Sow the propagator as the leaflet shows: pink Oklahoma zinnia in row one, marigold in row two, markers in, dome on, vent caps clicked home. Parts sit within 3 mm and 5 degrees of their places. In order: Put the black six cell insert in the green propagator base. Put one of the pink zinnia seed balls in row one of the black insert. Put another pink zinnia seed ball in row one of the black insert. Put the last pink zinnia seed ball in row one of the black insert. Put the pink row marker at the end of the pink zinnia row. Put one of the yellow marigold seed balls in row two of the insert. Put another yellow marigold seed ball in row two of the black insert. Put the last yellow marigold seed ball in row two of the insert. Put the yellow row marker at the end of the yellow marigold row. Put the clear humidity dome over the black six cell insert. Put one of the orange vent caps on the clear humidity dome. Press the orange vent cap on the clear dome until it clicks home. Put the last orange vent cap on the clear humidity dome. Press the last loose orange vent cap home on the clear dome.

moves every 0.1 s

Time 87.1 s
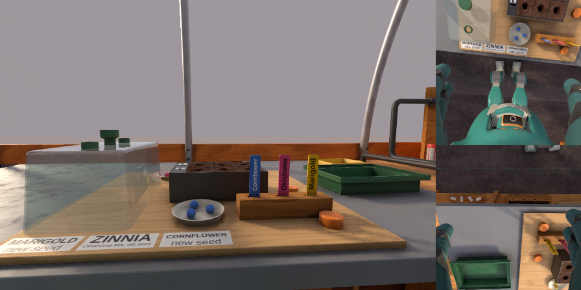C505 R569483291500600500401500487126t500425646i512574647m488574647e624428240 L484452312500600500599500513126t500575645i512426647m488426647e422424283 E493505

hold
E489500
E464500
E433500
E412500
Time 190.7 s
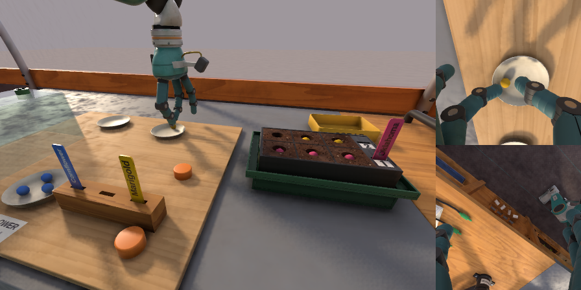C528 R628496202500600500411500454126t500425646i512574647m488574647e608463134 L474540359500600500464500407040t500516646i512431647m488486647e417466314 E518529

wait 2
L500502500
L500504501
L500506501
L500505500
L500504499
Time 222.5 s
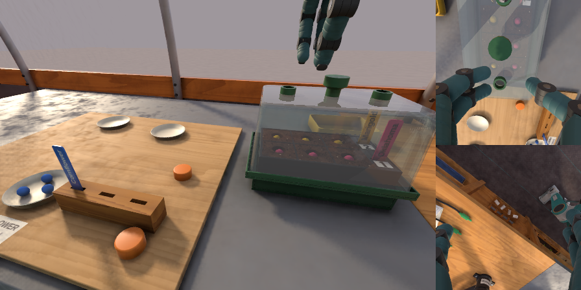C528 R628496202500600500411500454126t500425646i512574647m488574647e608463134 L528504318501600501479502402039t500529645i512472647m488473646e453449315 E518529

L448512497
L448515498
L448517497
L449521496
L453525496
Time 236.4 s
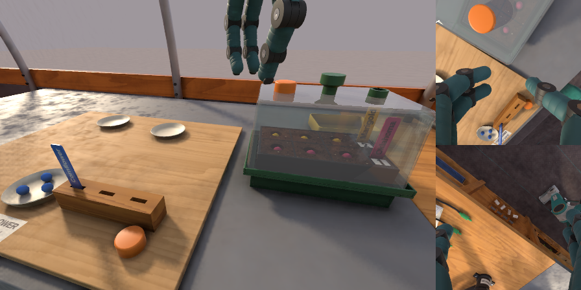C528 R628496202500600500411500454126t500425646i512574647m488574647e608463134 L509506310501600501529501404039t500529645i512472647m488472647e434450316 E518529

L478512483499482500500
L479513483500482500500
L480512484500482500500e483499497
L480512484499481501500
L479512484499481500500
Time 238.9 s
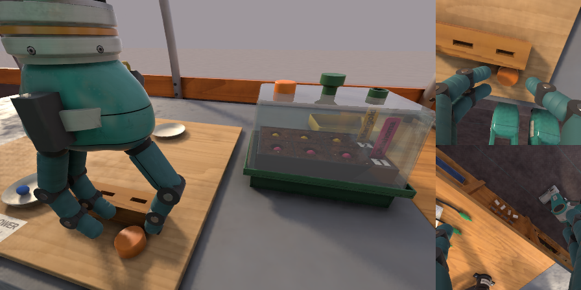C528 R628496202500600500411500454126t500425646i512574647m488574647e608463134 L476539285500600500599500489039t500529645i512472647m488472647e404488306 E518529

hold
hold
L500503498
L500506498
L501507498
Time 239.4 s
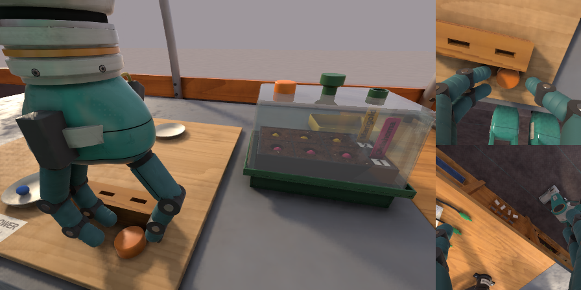C528 R628496202500600500411500454126t500425646i512574647m488574647e608463134 L476542285500600501599500489039t500529645i512472647m488472647e404489306 E518529

L501506499
L500507499
L500508500
hold
hold
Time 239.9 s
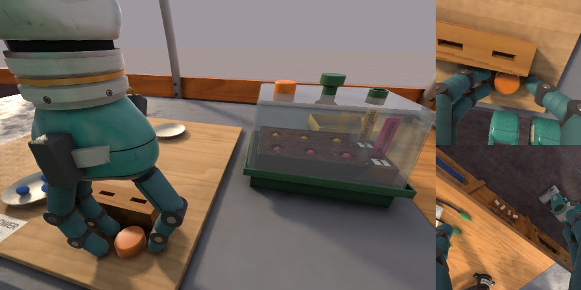C528 R628496202500600500411500454126t500425646i512574647m488574647e608463134 L476545284500600501599500489039t500529645i512472647m488472647e404491305 E518529

L500500500
hold
Lt500496500i500504500m500504500
Lt500488500i500512500m500512500
Lt500488500i500512500m500512500
Lt500488500i500512500m500512500
Lt500498499i500501499m500501499
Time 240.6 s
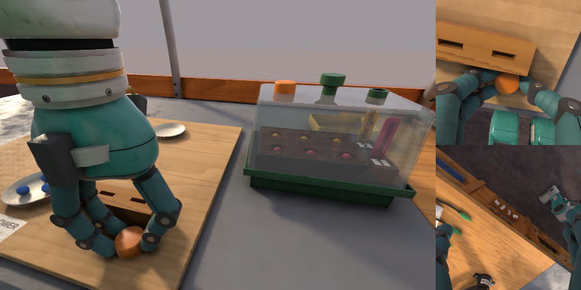C528 R628496202500600500411500454126t500425646i512574647m488574647e608463134 L476545284500600501599500489022t500520647i512481648m488481648e404491305 E518529

Lt500492496i500505497m500504497
Lt500486493i500510495m500509495
Lt500485494i500511496m500510496
Li500512496m500511496
Lm500511497
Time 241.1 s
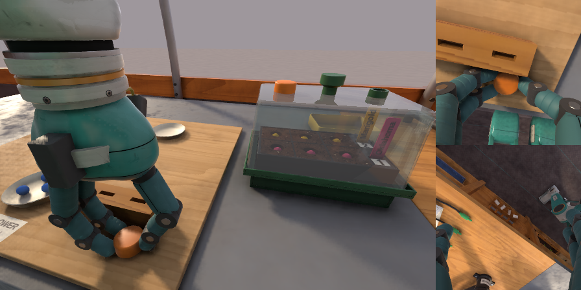C528 R628496202500600500411500454126t500425646i512574647m488574647e608463134 L476545284500600501599500489021t500519645i512480646m488481646e404491305 E518529

hold
hold
L501499500
L501490499
L503480499
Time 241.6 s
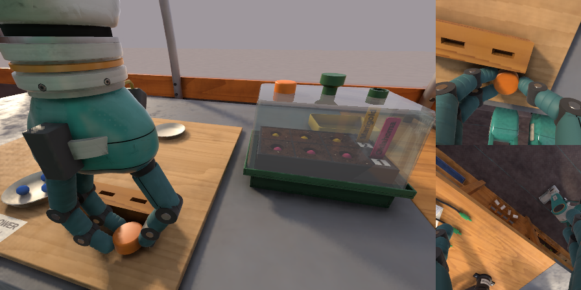C528 R628496202500600500411500454126t500425646i512574647m488574647e608463134 L476542284500600501599500489021t500519645i512480646m488481646e405490305 E518529

L509474498
L518472498
L529472499e537482518
L537473500e545476520
L543475503e549471518
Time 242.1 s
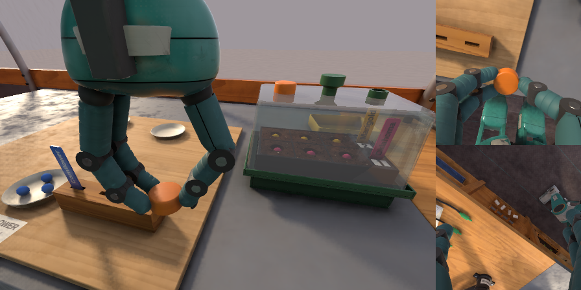C528 R628496202500600500411500454126t500425646i512574647m488574647e608463134 L490528284500600501599500489020t500519645i512481646m488481646e421482313 E518529

L547477506e548472513
L549477510e548477507
L549480511
L548481513e542480501
L549480515e540472499
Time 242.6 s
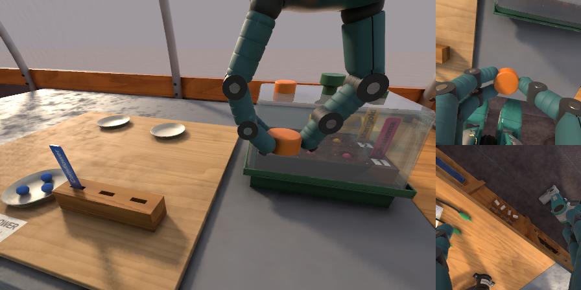C528 R628496202500600500411500454126t500425646i512574647m488574647e608463134 L516516290499600500599501489020t500519645i512480646m488482646e446470317 E518529

L547482519e537477496
L545483523
L542484525
L541484526
L537486527
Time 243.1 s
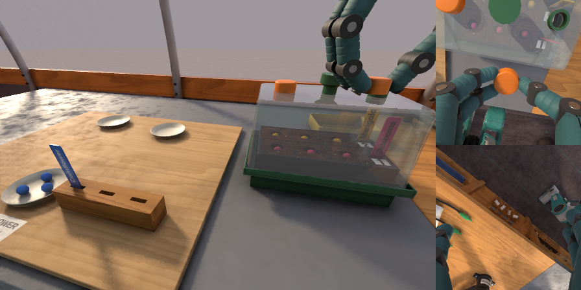C528 R628496202500600500411500454126t500425646i512574647m488574647e608463134 L540507302499600500599501489020t500519645i512480646m488482646e466460313 E518529

L533489528
L528493527
L523496525
L516503521
L510509515
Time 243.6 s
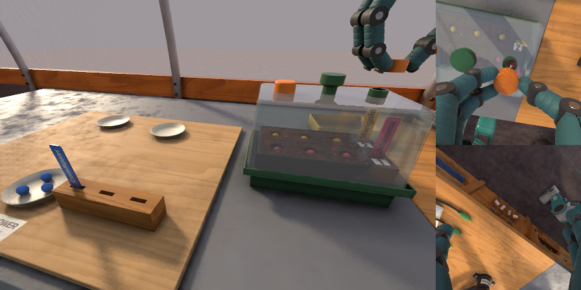C528 R628496202500600500411500454126t500425646i512574647m488574647e608463134 L553505315499600500599501489020t500519645i512480646m488482646e479457307 E518529

L505511508
L502510502
hold
hold
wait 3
L499501501
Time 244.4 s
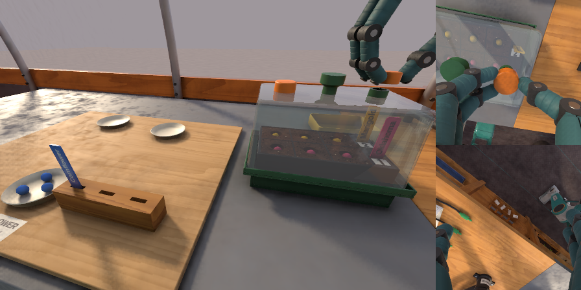C528 R628496202500600500411500454126t500425646i512574647m488574647e608463134 L554508316500600501599500489020t500519645i512480646m488482646e480459307 E518529

L499503502
L499505502
L500505502
L500506501
L500506500
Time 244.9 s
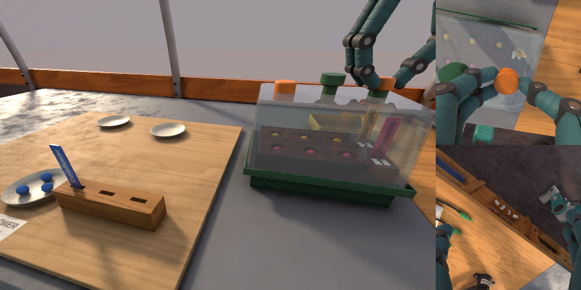C528 R628496202500600500411500454126t500425646i512574647m488574647e608463134 L553511317500600501599500489020t500519645i512480646m488482646e480460307 E518529

L500505499
L500505498
hold
L500500500500500500500
hold
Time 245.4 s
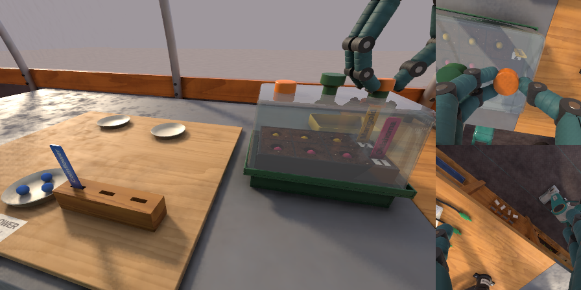C528 R628496202500600500411500454126t500425646i512574647m488574647e608463134 L553511317500600501599500489020t500519645i512480646m488482646e479460307 E518529

hold
hold
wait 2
L500500500499500500500t500489496i500511496m500509497
L500500499t500495499i500505499m500504499
L501500499t500501500i500499500m500499500
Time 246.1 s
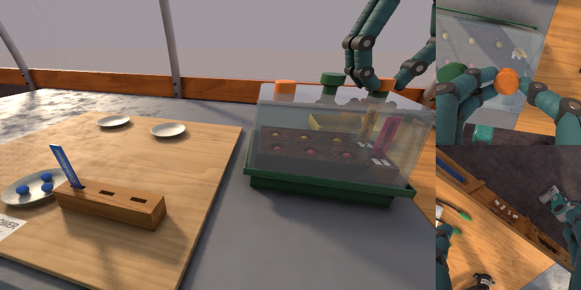C528 R628496202500600500411500454126t500425646i512574647m488574647e608463134 L553511317500600500599500489021t500519645i512480646m488481646e479460307 E518529

L501498500t500502500i500498500m500498500
L500493500t500502500i500497500m500497500
L499489499t500503500i500496500m500496500
L499492499499500500500t500507500i500493500m500492500
Li500495500m500494500
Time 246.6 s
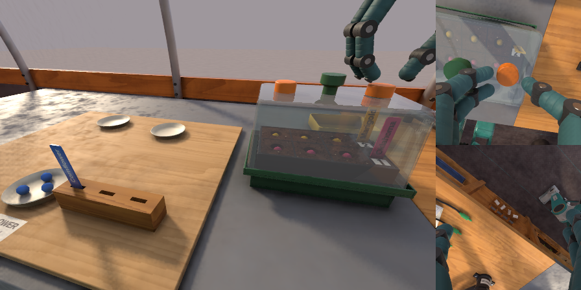C528 R628496202500600500411500454126t500425646i512574647m488574647e608463134 L553508316500600499599500489034t500526645i512474647m488475646e479458307 E518529

Lt500505500
hold
Lt500496500i500504500m500504500
L500501500501500500500t500488500i500512500m500512500
L500502500t500488500i500512500
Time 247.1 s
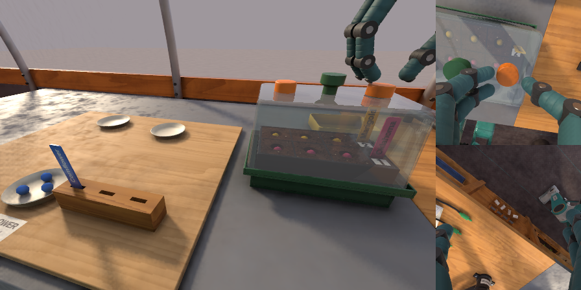C528 R628496202500600500411500454126t500425646i512574647m488574647e608463134 L553508316500600500599500489025t500521646i512479647m488479647e479458307 E518529

L500502501501500500500t500489500i500512500m500511500
Lt500492497i500507498m500506498
L500502500t500497500i500503500m500503500
L500504500t500493497i500505498m500505498
L500506500t500486494i500512496m500512496
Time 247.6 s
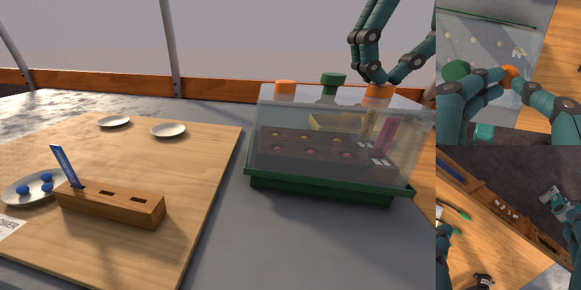C528 R628496202500600500411500454126t500425646i512574647m488574647e608463134 L553509317500600501599500489004t500510643i512489645m488489645e479459307 E518529

L500507500t500499500i500501500m500501500
L500508499t500499500i500502500m500502500
L501509499t500509505i500493504m500494504
L501511499t500509505i500492504m500493504
L501500500t500511505i500491505m500491505
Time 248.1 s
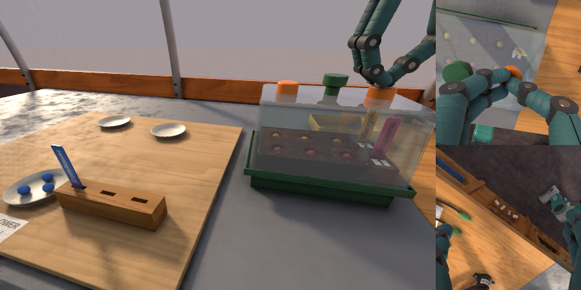C528 R628496202500600500411500454126t500425646i512574647m488574647e608463134 L553510317501600501599500489000t500506642i512493644m488493644e479460308 E518529

Lt500512505i500490505m500491505
Lt500511504i500491504m500491504
Li500493502
L499504501t500499499i500493502
Lt500496498i500493502
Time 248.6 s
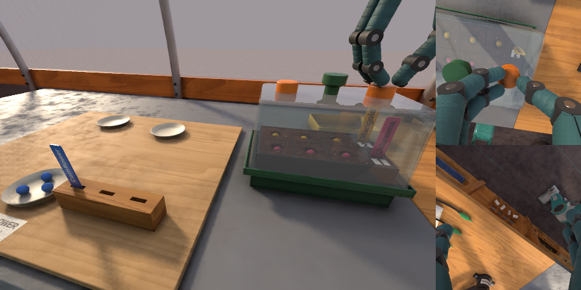C528 R628496202500600500411500454126t500425646i512574647m488574647e608463134 L553509317500600501599500489012t500517647i512488647m488488647e479459307 E518529

Lt500498499i500491502m500491502
Lt500508499i500487500m500480501
L499501500t500514499i500488498m500472500
L499492500i500492498m500481499
L499481499t500508500m500497499
